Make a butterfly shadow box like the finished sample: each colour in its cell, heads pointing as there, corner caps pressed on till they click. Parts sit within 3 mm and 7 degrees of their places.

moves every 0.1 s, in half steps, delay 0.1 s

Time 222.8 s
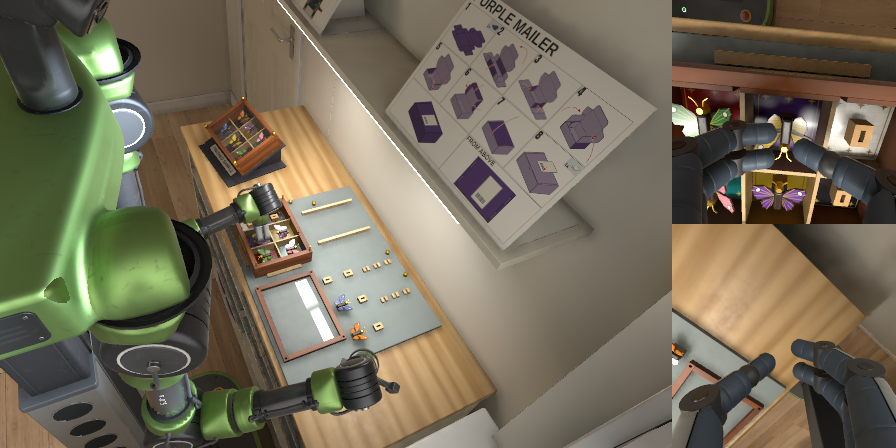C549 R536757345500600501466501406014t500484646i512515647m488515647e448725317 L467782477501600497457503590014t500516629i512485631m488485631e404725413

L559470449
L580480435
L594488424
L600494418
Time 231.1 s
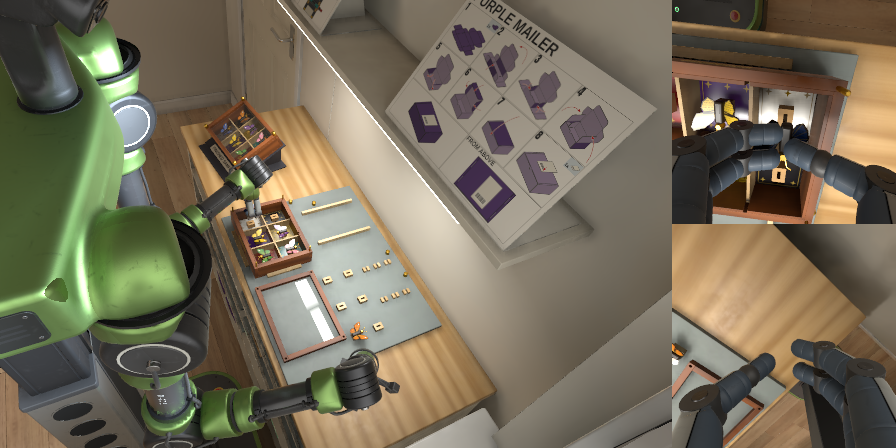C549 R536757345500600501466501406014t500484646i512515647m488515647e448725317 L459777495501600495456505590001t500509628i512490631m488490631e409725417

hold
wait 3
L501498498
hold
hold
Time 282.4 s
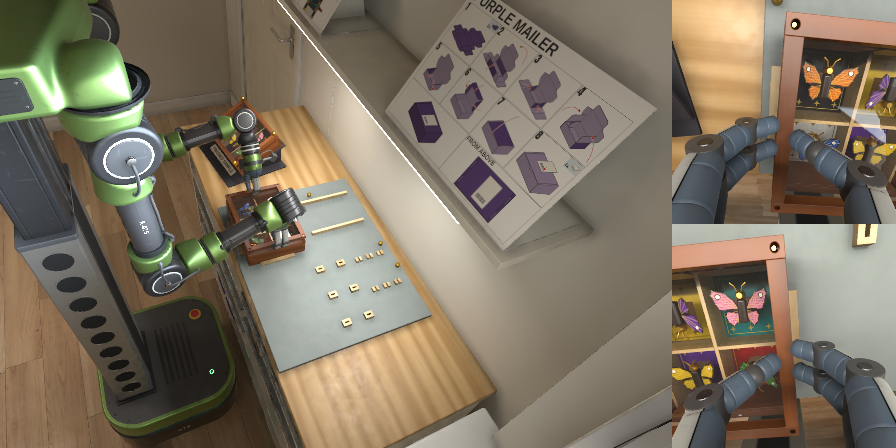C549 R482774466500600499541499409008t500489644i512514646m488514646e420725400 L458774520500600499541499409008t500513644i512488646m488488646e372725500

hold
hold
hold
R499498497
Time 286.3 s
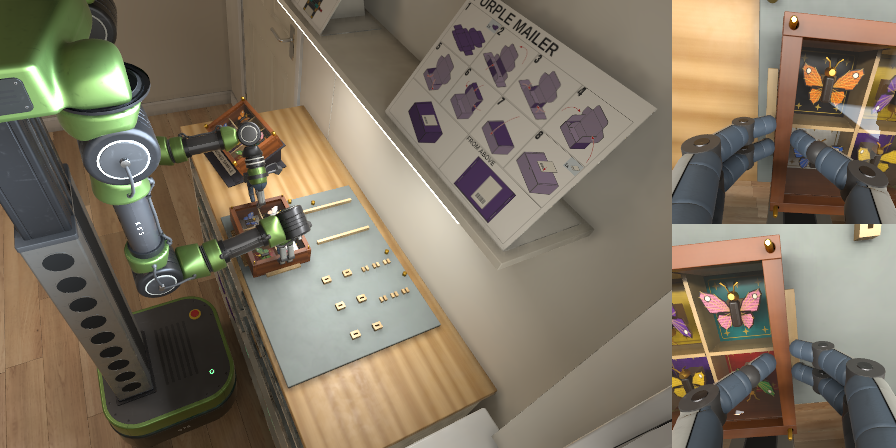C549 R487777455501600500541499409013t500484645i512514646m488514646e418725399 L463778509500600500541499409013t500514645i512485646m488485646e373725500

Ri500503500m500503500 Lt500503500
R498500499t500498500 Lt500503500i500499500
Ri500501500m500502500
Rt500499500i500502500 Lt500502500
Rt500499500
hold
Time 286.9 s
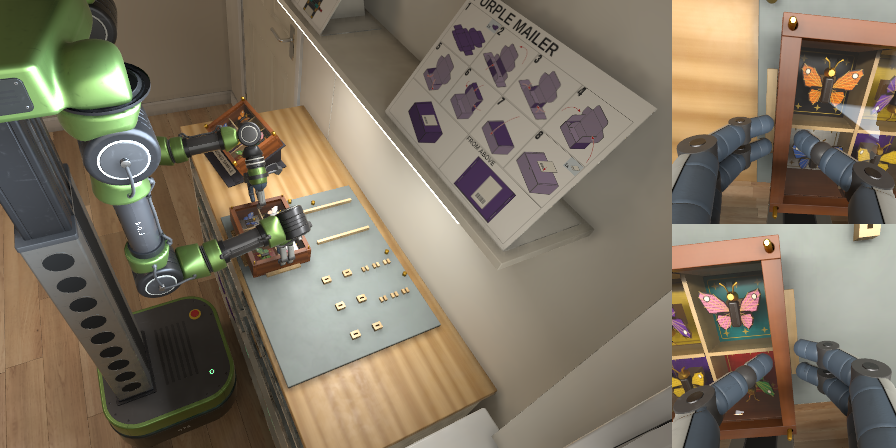C549 R487777455501600500541499409020t500481645i512518646m488518646e418725399 L463778509501600499541499409018t500518644i512482646m488482647e373725500

Rt500499500
Rt500499500
hold
R498494499i500500501 L498494499
R498484499 L498484499t500500501
R503474499500494500500 L496468500501498498500m500499500
R511466501500480500500 L491446504501494498500t500501501i500499500
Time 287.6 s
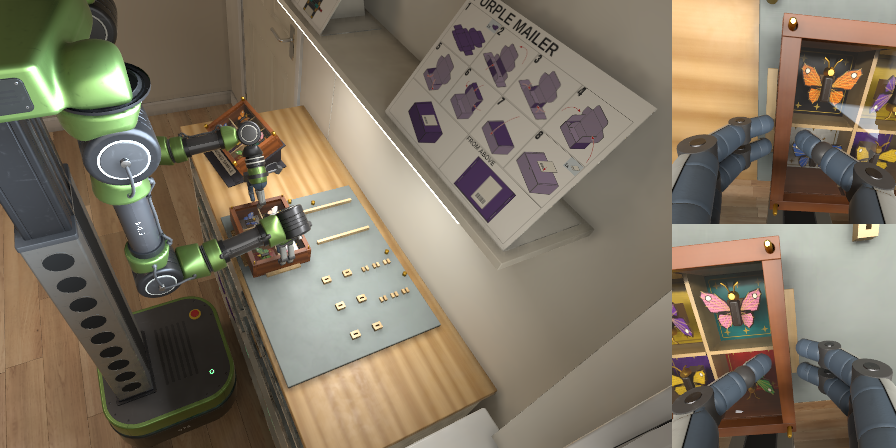C549 R487776455500600500542499409022t500480645i512519647m488518646e418725399 L463776509500600500541499409019t500518645i512482646m488482647e373725500

R526464502501462498500 L476426517500484500500
R542464501504444493500 L452408537500468500500
R555468501505432480500 L426402557500450500500t500501500
R563470500509430464500 L403406572500434500500i500499500
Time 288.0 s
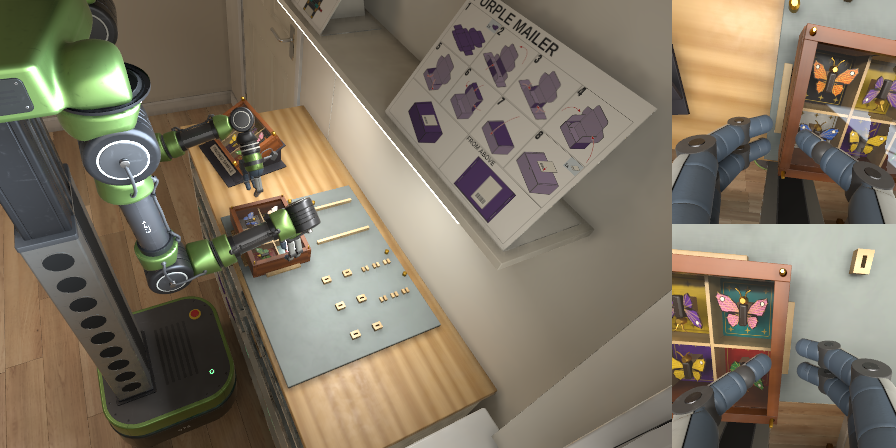C549 R492770455503600501561499421022t500480645i512519647m488518646e424725402 L459764513501600500552499414021t500519645i512482646m488481647e370725499

R563472500511432452500 L390416581500426500500
R558474500508432444500 L387428586500422500500
R552480499502432443500 L393434592503422499500
R549484500492430445500 L408434603504422496500
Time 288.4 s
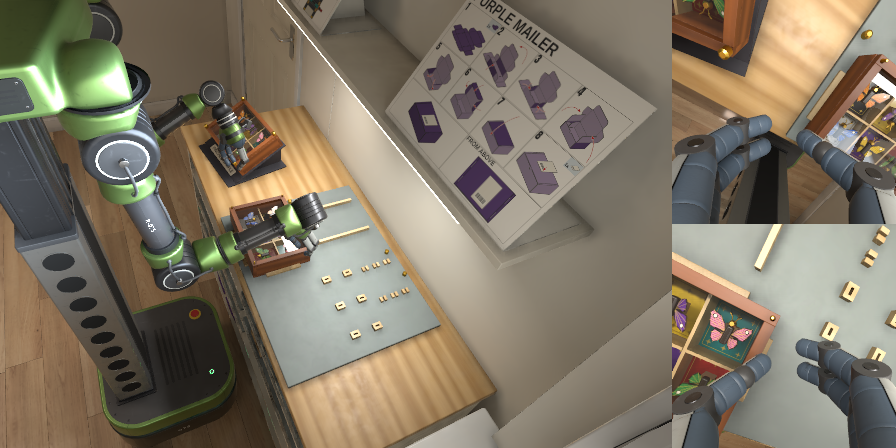C549 R504766456527595512585482450022t500480645i512519647m488518646e427725404 L441750526502600500582498443022t500520645i512481646m488481647e360724492

R547486501484428447500 L416434612507424495500
R544486502478426451500 L414438618510424494500
R539486502473426455500 L401450616508424497500
R538488501469426460500 L386468606503422499500
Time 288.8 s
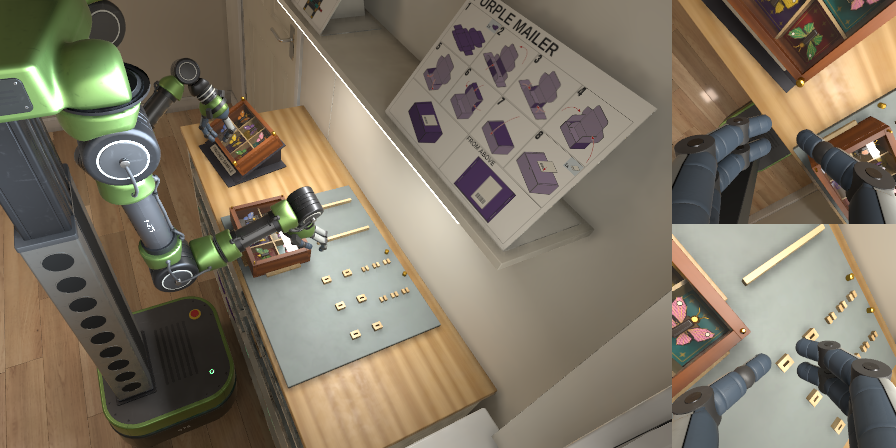C549 R512764456548585520588453490022t500480645i512519647m488518646e426725403 L427739545505600504598496483022t500520645i512481646m488481647e360723485

R536488500464426464500 L372482594499420502500
R536488500460424469500 L360494582494416504500
R537488498457424474500 L356502568491416504500
R540488500454426481500 L362506556491418504500
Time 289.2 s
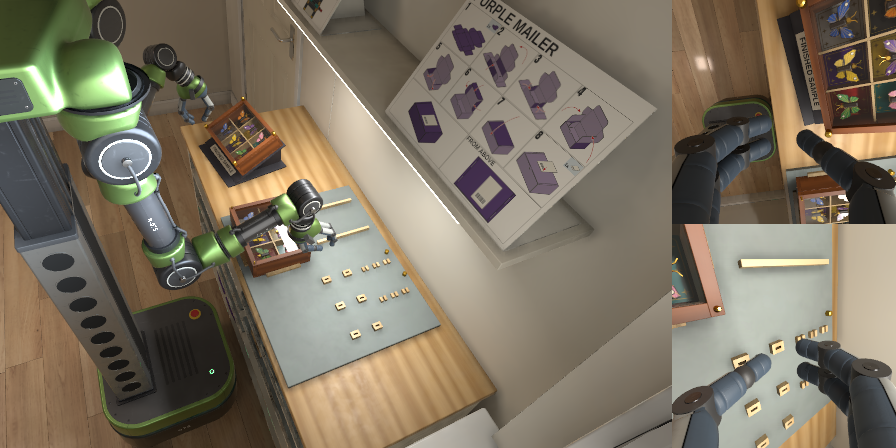C549 R519761456555579526570439537022t500480645i512519647m488518646e428725405 L406736560503600504596496529022t500520645i512481646m488481647e366723481

R542488501451426486500 L369508551492420503500
R544486502448428492500 L378506560495420502500
R547484501445428497500 L380508574496420503500
R550482503445430506500 L381512585499418502500
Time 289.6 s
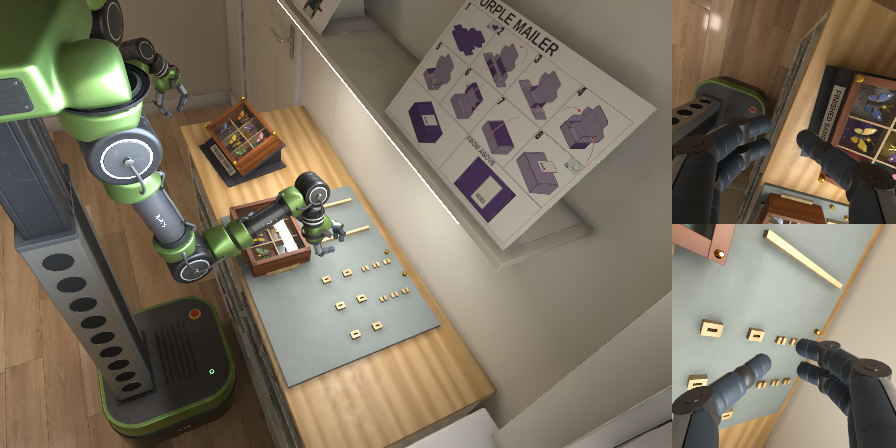C549 R526760457550583526540451577022t500480645i512519647m488518646e434724409 L385737570502600500572499569022t500520645i512481646m488481647e372724482

R555482503444432517500 L389522583501424503500
R559482503446434527500 L413532566501440503500
R562482502449434535500 L441534542501462503500
R566480502456434538500 L470526520501480503500
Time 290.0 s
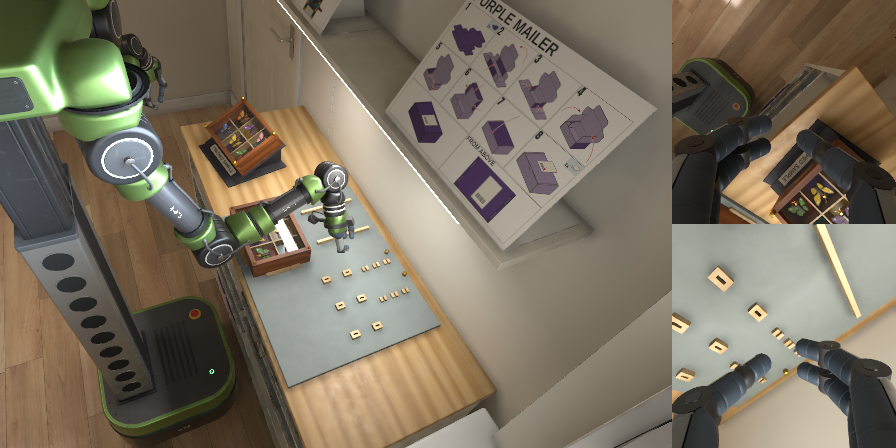C549 R536757457532593515508482598022t500480645i512519647m488518646e446719418 L368741583502600499539500592022t500520645i512481646m488481647e374725491

R564480501464432536500
R564482498478426522500
R560484497489418508500
R557486497498412499500
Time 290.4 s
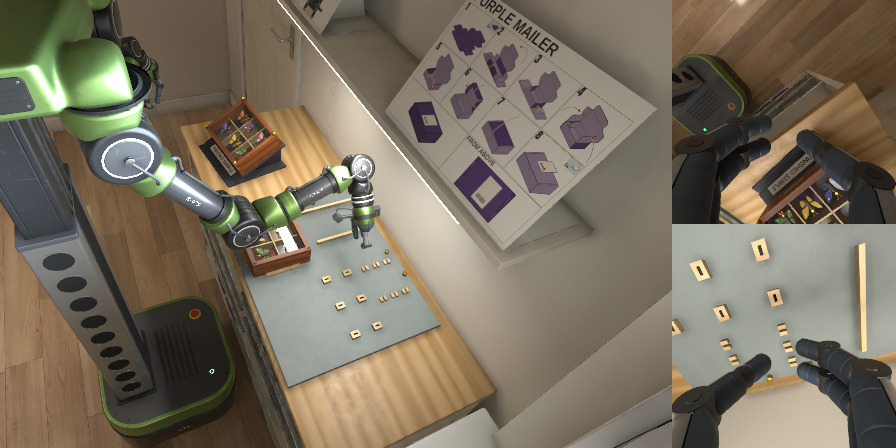C549 R546755458511599504469499595022t500480645i512519647m488518646e462711426 L366743584501600500533500594022t500520645i512481646m488481647e374725491

R557486497502410496500 L496498498
R557488497503412495500
R555492498503418495500
R546496498503434495500
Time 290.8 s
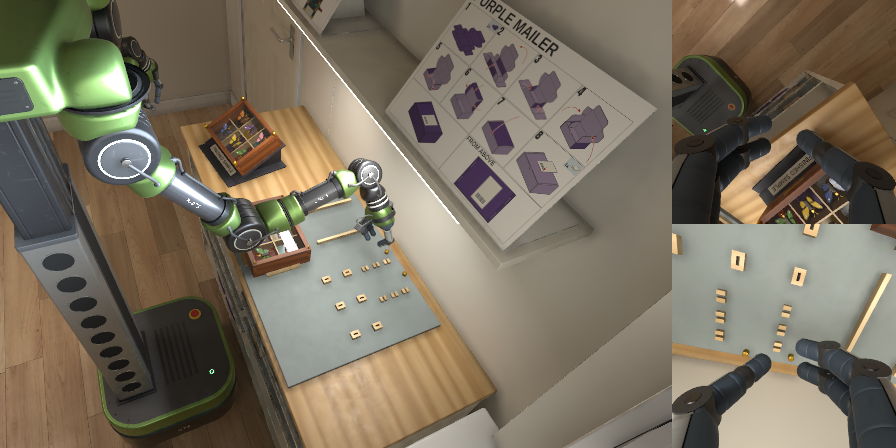C549 R556753458508599509426500567022t500480645i512519647m488518646e463710424 L365743584500600500533500594022t500520645i512481646m488481647e374725491

R531498500502452496500
R516498499
hold
hold
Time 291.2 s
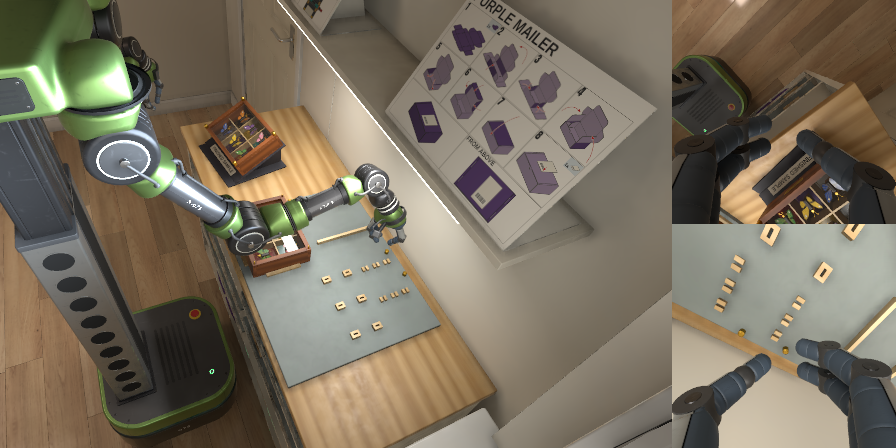C549 R562753458507599512411501545022t500480645i512519647m488518646e465710422 L365743584500600500533500594022t500520645i512481646m488481647e374725491

hold
hold
R499506497e500506500 L498506499e500506500
R499518497e500518500 L498518499e500518500
R496536498e500534500 L498536499e500536500
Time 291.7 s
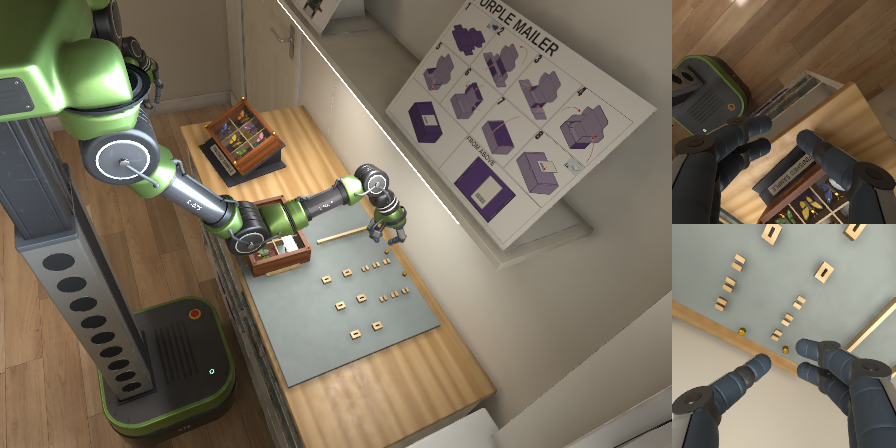C549 R562753458507599512411501545022t500480645i512519647m488518646e465710422 L365744584500600500533500594022t500520645i512481646m488481647e374725491

R496550498e500548500 L499552497e501546498
R498562499e500554500 L499562497e500552496
R498562499e500554500 L499562497e500554496
R499558497e502554501 L498556499e501554498
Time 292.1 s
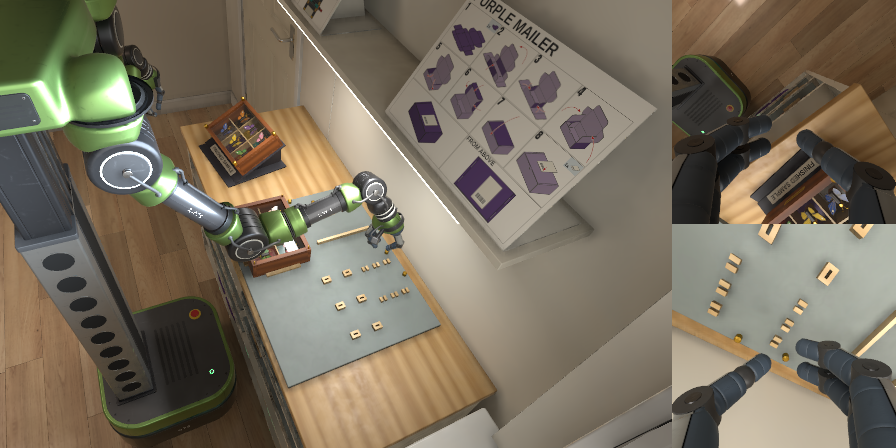C549 R562760458507599512411501545022t500480645i512519647m488518646e465717422 L365751584500600500533500594022t500520645i512481646m488481647e374732491

R499552497e502552501 L498552499e499554502
R498550499e502552501 L498552499e499554502
R498550499e502552501 L498550499e499554502
R498550499e502552501 L498550499e499554502
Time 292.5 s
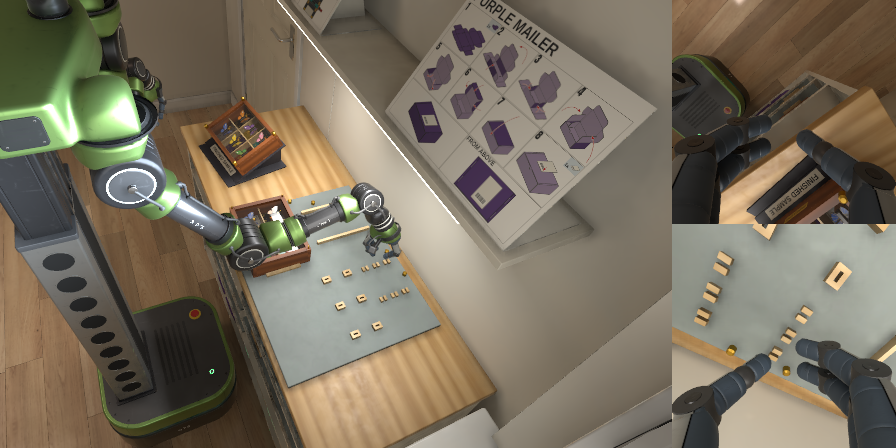C549 R562770458507599512411501545022t500480645i512519647m488518646e465726422 L365761584500600500533500594022t500520645i512481646m488481647e374741491

R498548499e502552501 L498550499e499554502
R498542499e502552501 L498544499e500554504
R498528499e504540502 L498530499e499544506
hold
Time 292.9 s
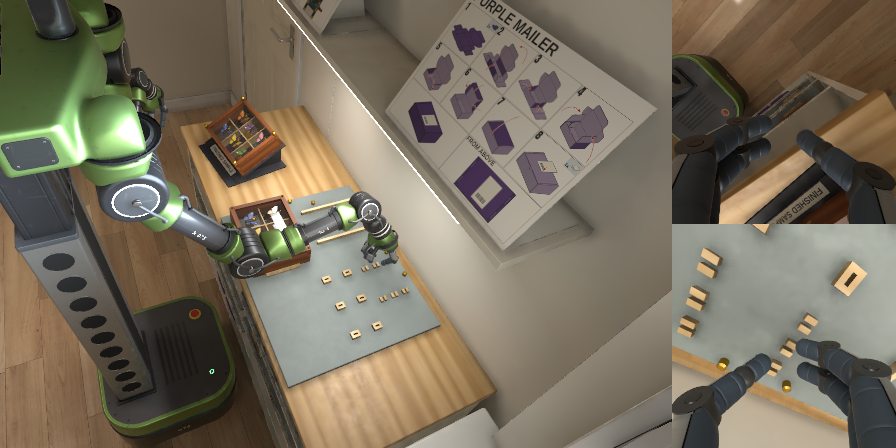C549 R562779458507599512411501545022t500480645i512519647m488518646e465735422 L365770584500600500533500594022t500520645i512481646m488481647e374750491

hold
L499500497
hold
L499500497
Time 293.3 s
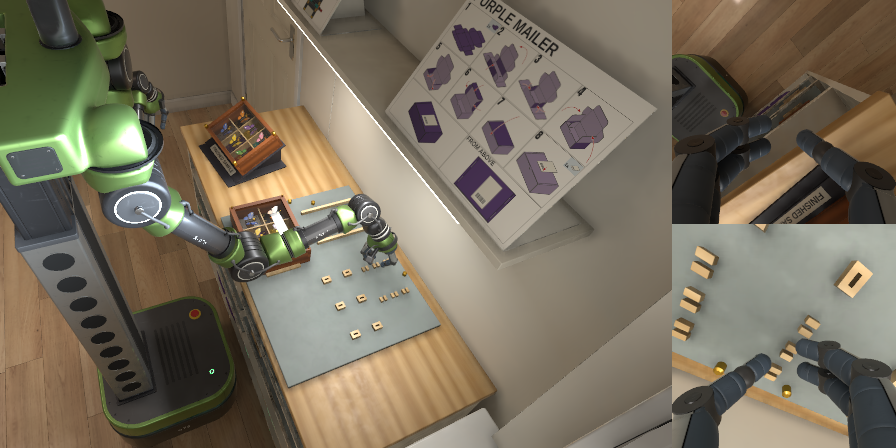C549 R562780458507599512411501545022t500480645i512519647m488518646e465738422 L365771584500600500533500594022t500520645i512481646m488481647e374753492

hold
R504500497
R528502498
R559504498502500501500
R594506500
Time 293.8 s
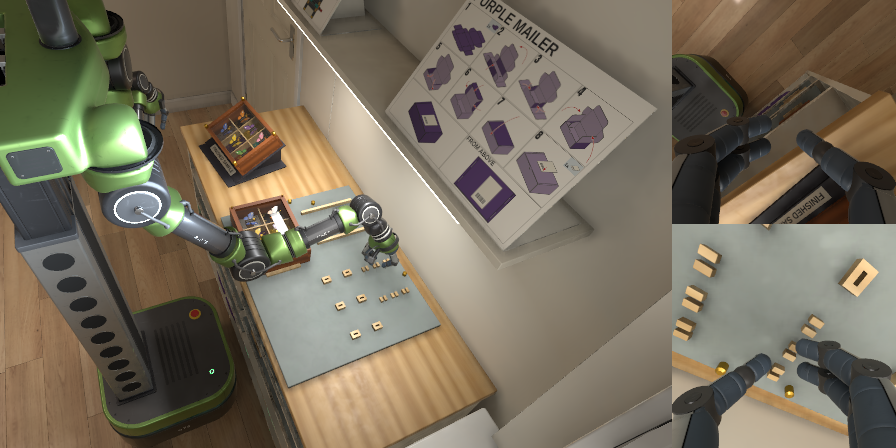C549 R564781458507599512411501545022t500480645i512519647m488518646e466738422 L365771584500600500533500594022t500520645i512481646m488481647e374753491

R614508499
R610508499
R588508499
R550504498
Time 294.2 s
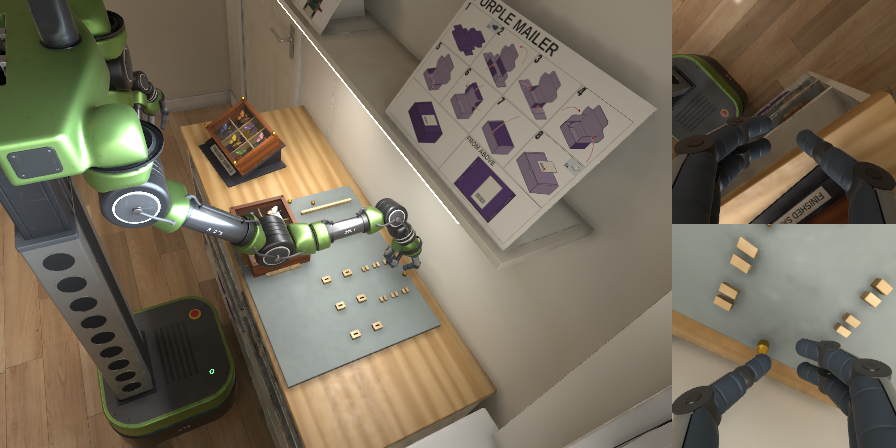C549 R582783458506599513411499545022t500480645i512519647m488518646e481725426 L365771584500600500533500594022t500520645i512481646m488481647e374753491

R521500497
hold
hold
hold
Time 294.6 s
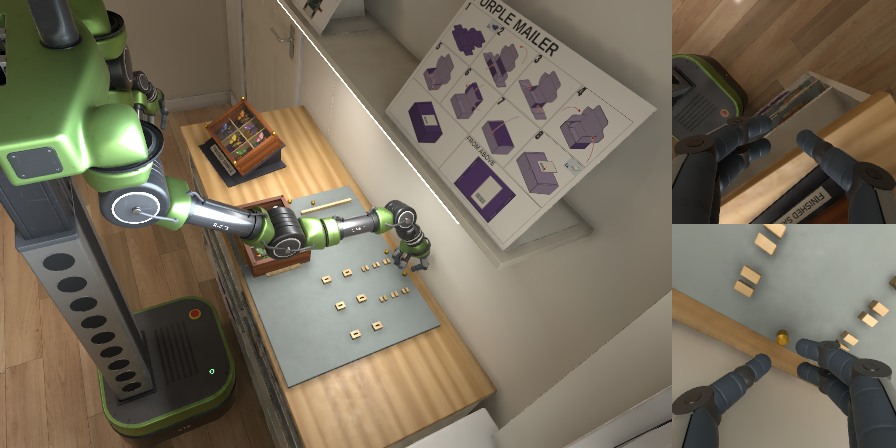C549 R586783458506599513411500545022t500480645i512519647m488518646e487718427 L365771584500600500533500594022t500520645i512481646m488481647e374753491

hold
R498510495
R497520492
R497530492
R498530495
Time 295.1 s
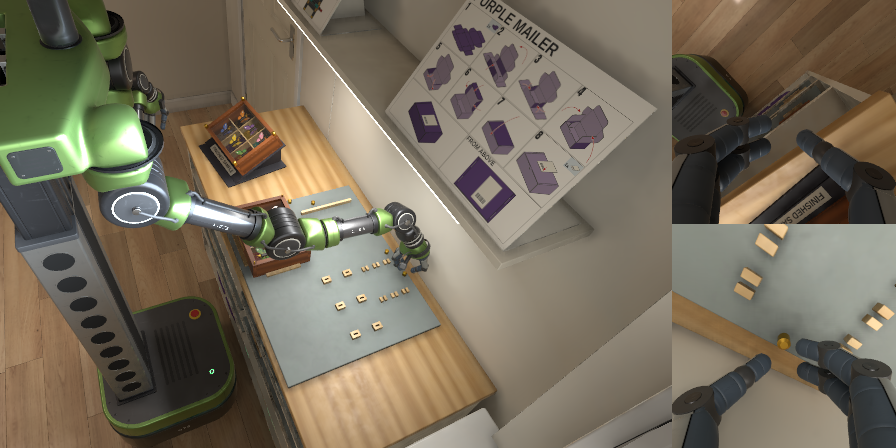C549 R586785457506599513411500545022t500480645i512519647m488518646e487718427 L365771584500600500533500594022t500520645i512481646m488481647e374753491

R499528497
R498524499500500500500
R496516498
hold
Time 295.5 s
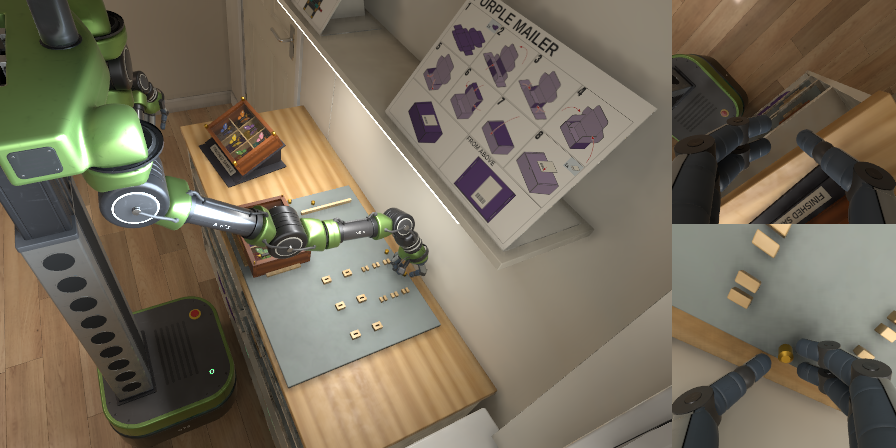C549 R587790457506599513411500545022t500480645i512519647m488518646e488717427 L365771584500600500533500594022t500520645i512481646m488481647e374753491

R496502498
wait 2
Rt500503500i500496500m500497500
Rt500504500i500495500m500496500
Rt500504500
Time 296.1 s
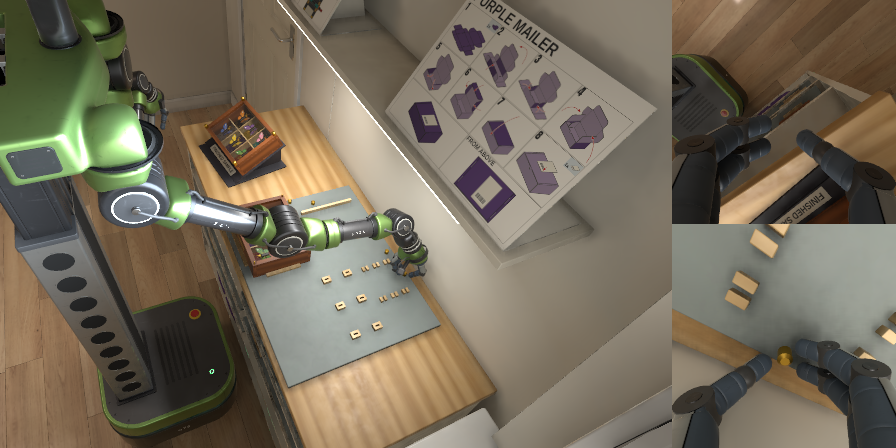C549 R586790457506599513411500545019t500481645i512517646m488517646e489716427 L365771584500600500533500594022t500520645i512481646m488481647e374753491

Rt500504500i500495500m500496500
Rt500504500i500495500m500496500
Rt500504500m500496500
Rt500504500i500495500m500496500
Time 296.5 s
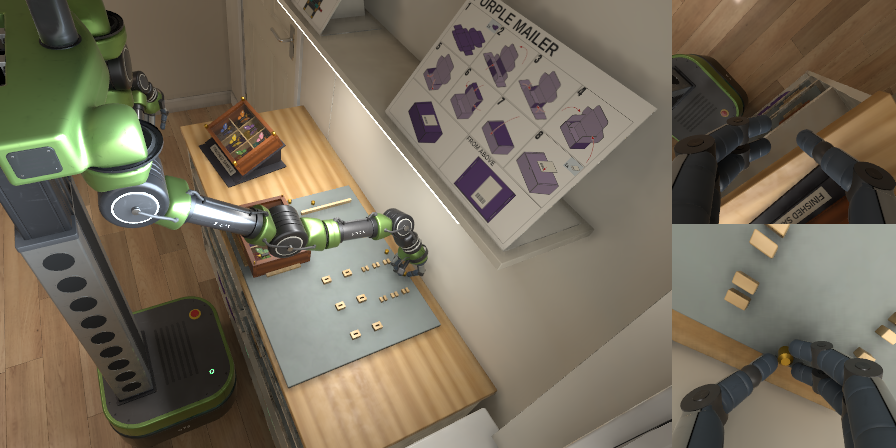C549 R586790457506599513411500545009t500486645i512513646m488513646e489716427 L365771584500600500533500594022t500520645i512481646m488481647e374753491

Rt500499500i500500501m500496500
Rm500496500
Rt500499500m500496500
Ri500500499m500496500
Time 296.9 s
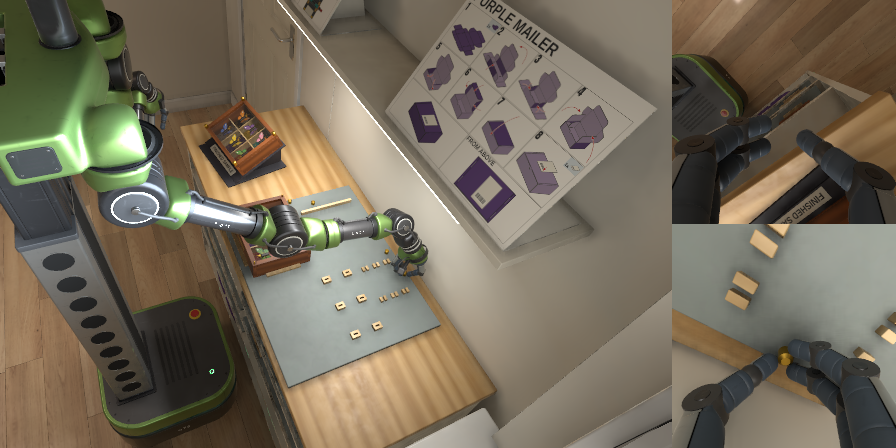C549 R586790457506599513411500545007t500486645i512512647m488508646e489716427 L365771584500600500533500594022t500520645i512481646m488481647e374753491

Rt500503499i500497499m500499499
Rt500504499i500496499
R498494499m500500499
R494484499
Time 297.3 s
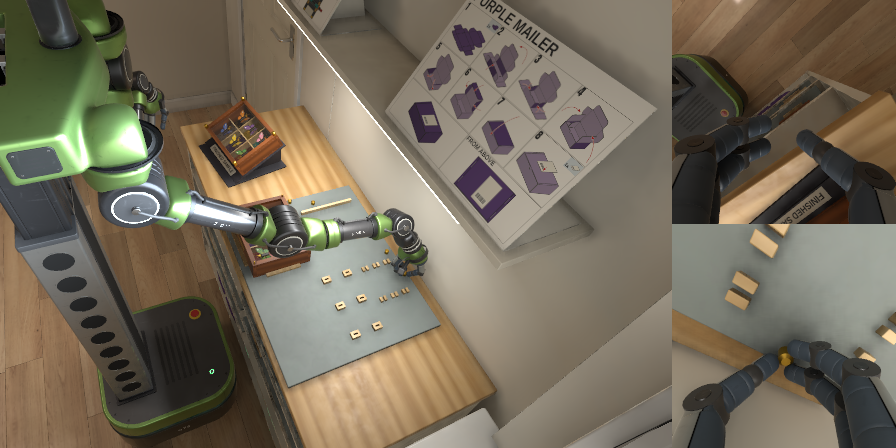C549 R586790457506599513411500545005t500487645i512512646m488507646e489716427 L365771584500600500533500594022t500520645i512481646m488481647e374753491

R478470500500498500500t500502499m500498500
R453458503500496500500
R419450506500494500500
R390450509500492500500
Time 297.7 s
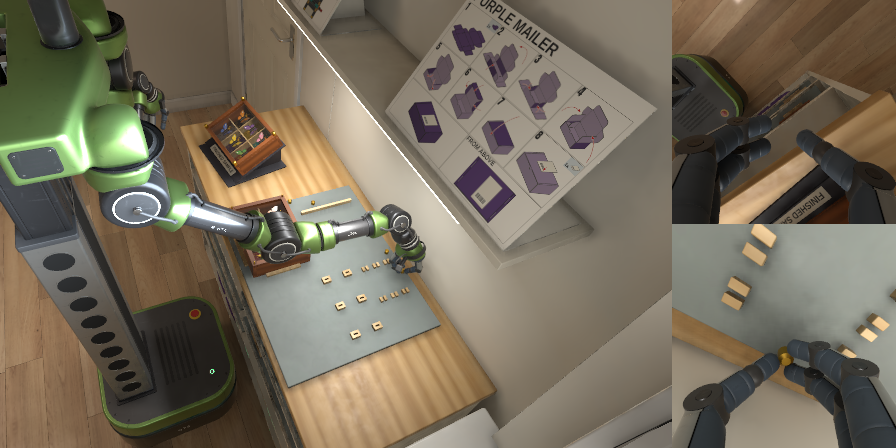C549 R582786457506599513410500544004t500487645i512511647m488506646e485721426 L365771584500600500533500594022t500520645i512481646m488481647e374753491

R370452509500490500500
R362456511500490500500
R360462510499490502500
R361464513499490502500
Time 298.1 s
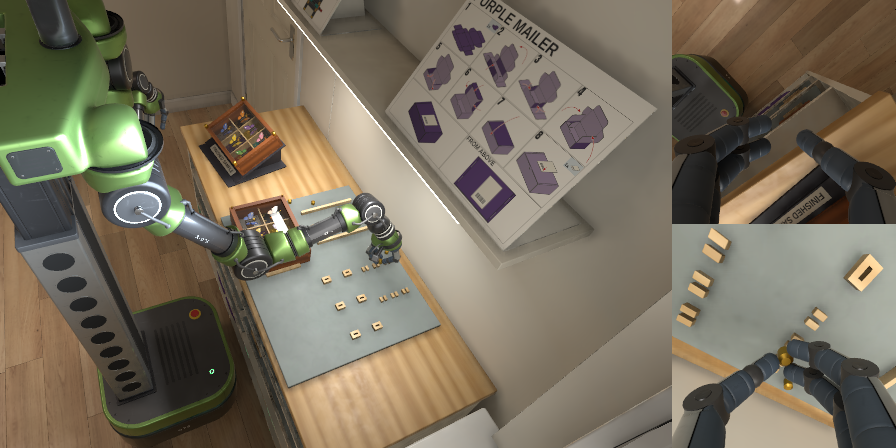C549 R561778459506599513408501539004t500487645i512511647m488506646e467737422 L365771584500600500533500594022t500520645i512481646m488481647e374753491

R361468513501490503500
R361468513501490503500
R360470512501490503500
R360472510499490502500
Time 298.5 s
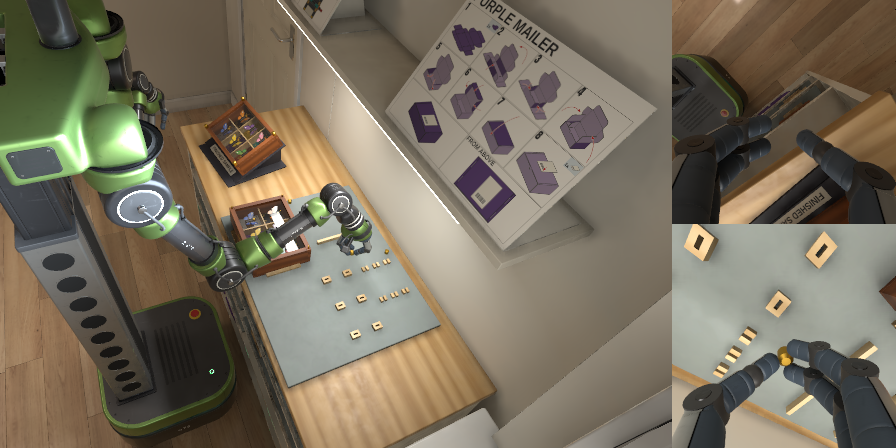C549 R538772462505599513406500534004t500487645i512511647m488506646e451746419 L365771584500600500533500594022t500520645i512481646m488481647e374753491

R360474510499490502500
R365478510499490502500
R384484509
R411492507500494500500i500496499
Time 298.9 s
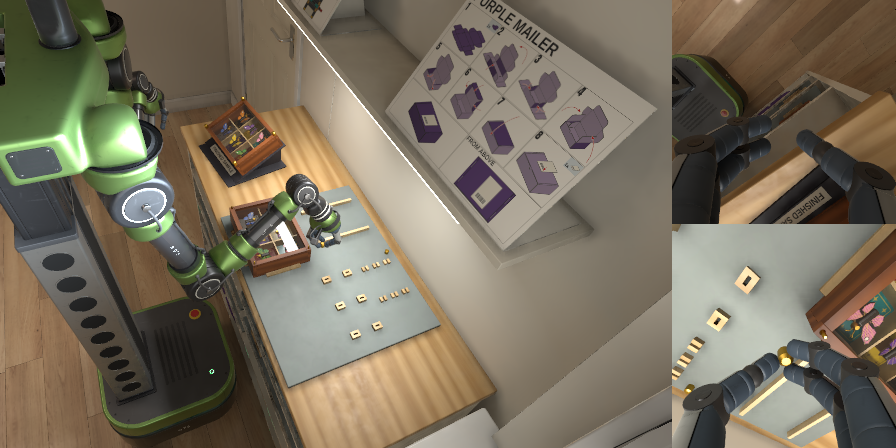C549 R515768463504599513404500529004t500487645i512511647m488506646e437751414 L365771584500600500533500594022t500520645i512481646m488481647e374753491

R446498504
R474500503
R491500500501498503500
hold
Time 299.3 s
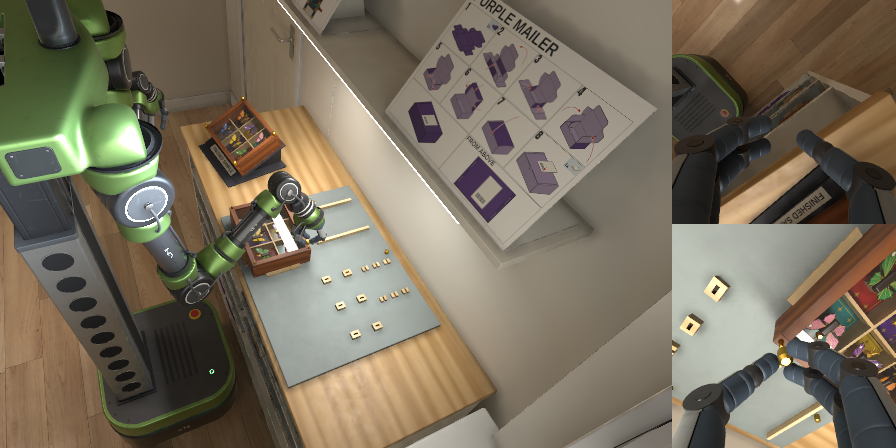C549 R506768464504599513404501527004t500487645i512511647m488506646e430752410 L365771584500600500533500594022t500520645i512481646m488481647e374753491

hold
hold
R504504500
R509510500
R509516500
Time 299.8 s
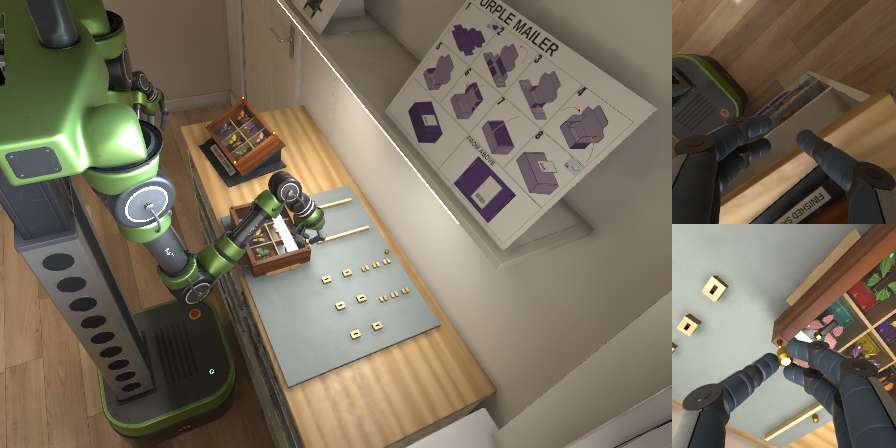C549 R506768464503599514404500526004t500487645i512511647m488506646e431752410 L365771584500600500533500594022t500520645i512481646m488481647e374753491

R504518500
R500516500
R498516499
R498516499
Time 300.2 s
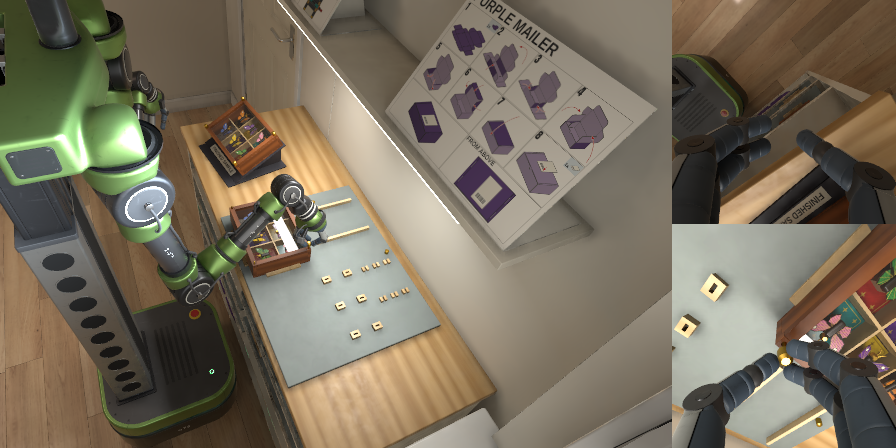C549 R508771465503599514404499526004t500487645i512511647m488506646e430752410 L365771584500600500533500594022t500520645i512481646m488481647e374753491

R499516497
R499512497
hold
hold
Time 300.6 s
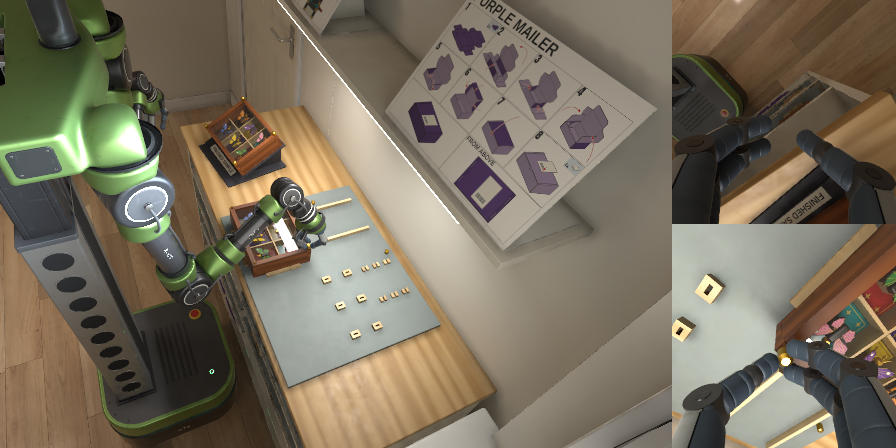C549 R507774465503599514404499526004t500487645i512511647m488506646e430752409 L365771584500600500533500594022t500520645i512481646m488481647e374753491

hold
hold
Rt500501500i500498499m500500499
Rt500501500i500501500m500500501
Rt500499500i500502500m500502500
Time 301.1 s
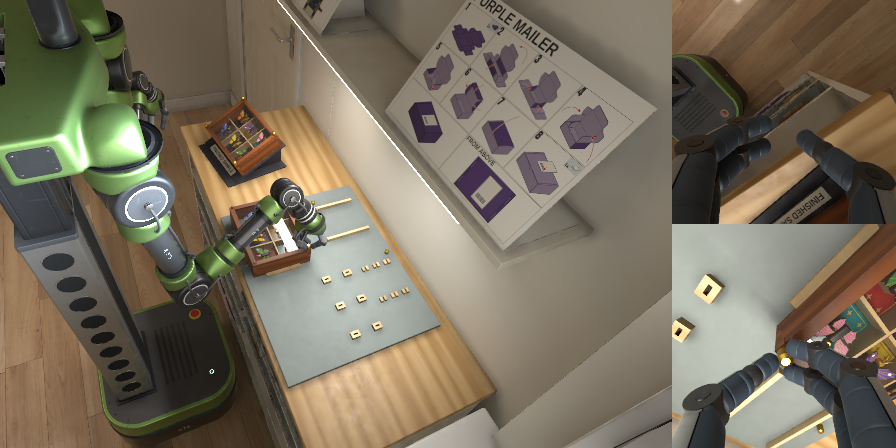C549 R508774465503599514404500526004t500487645i512511647m488506646e429752409 L365771584500600500533500594022t500520645i512481646m488481647e374753491

Rt500497500i500503500m500503500
Rt500496500i500504500m500504500
Rt500495500i500505500m500510500
Rt500498500
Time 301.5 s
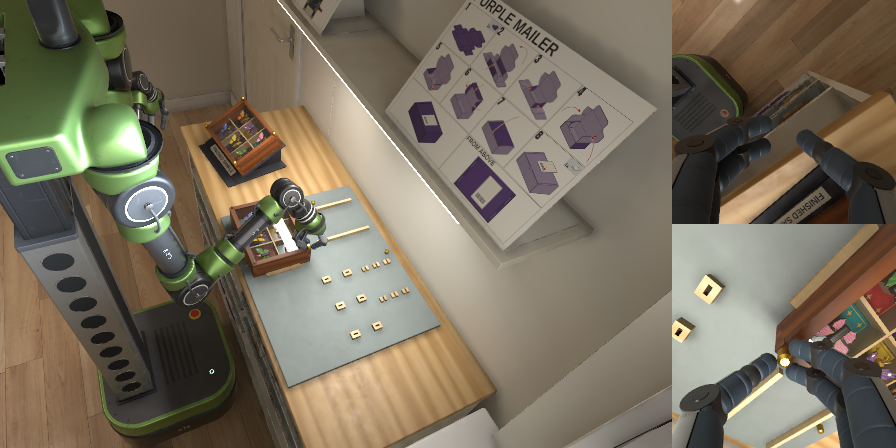C549 R507774465503599514404500526010t500484645i512514647m488509646e429752409 L365771584500600500533500594022t500520645i512481646m488481647e374753491

hold
R500494500
R500484500
R496476500497500501500
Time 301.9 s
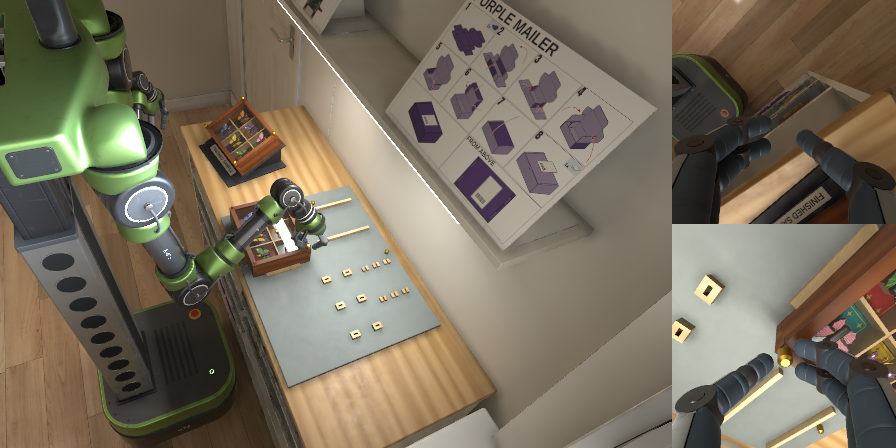C549 R507774465503599514404499526018t500482645i512517647m488517646e429752409 L365771584500600500533500594022t500520645i512481646m488481647e374753491

R490472502493500501500
R482478504486500502500
R473488509478498504500
R473500509477498506500
